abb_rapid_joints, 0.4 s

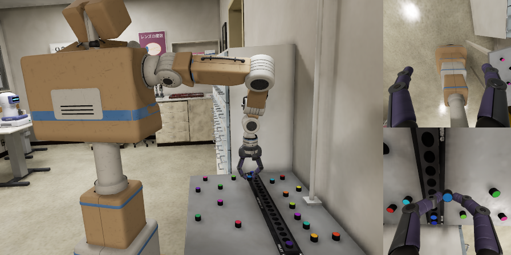R joints 45 88 -85 104 -45 -10 -4, 232 -523 60, 10 3 -99, -26 97 1, 15, tips 0 -15 146, 0 17 146. L joints 120 -7 -112 74 -74 35 -101, 407 48 330, 0 0 -100, 0 -100 0, 126, tips 0 75 146, 0 -74 147. Torso joints 627. Base. Camera -815 -608 523, 93 29 -22, 29 -96 -6
T_ROB_R: MoveAbsJ [45.2,87.7,-85.3,103.9,-44.8,-10.0,-3.7], vmax, fine, tool0;
T_ROB_R: g_MoveTo 15.4;
T_ROB_R: Set_thumb [0.0,-15.5,145.8];
T_ROB_R: Set_index [0.0,16.6,146.2];
T_ROB_L: MoveAbsJ [119.8,-6.7,-112.0,73.5,-74.0,35.2,-100.6], vmax, fine, tool0;
T_ROB_L: g_MoveTo 126.1;
T_ROB_L: Set_thumb [0.0,74.6,146.0];
T_ROB_L: Set_index [0.0,-74.1,146.5];
Set_torso [626.8];
Set_base [0.0,0.0,0.0];

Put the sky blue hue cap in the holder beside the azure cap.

T_ROB_R: MoveAbsJ [49.1,77.1,-81.2,86.9,-50.3,-5.8,-8.8], vmax, fine, tool0;
T_ROB_R: g_MoveTo 0.9;
T_ROB_R: Set_thumb [0.0,-5.5,142.0];
T_ROB_R: Set_index [0.0,1.3,140.5];
T_ROB_L: MoveAbsJ [119.8,-6.6,-111.9,73.7,-74.1,35.2,-100.5], vmax, fine, tool0;
